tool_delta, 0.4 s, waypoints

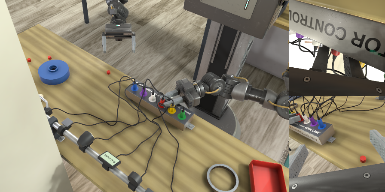R -74 718 913, 7 29 -95, -100 0 -8, 110. L 110 767 675, -92 10 -38, 38 0 -92, 24. Base. Camera 826, 3 74 67, 100 -4 0

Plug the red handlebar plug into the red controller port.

R500500500 L482504462510509502500 B500500500
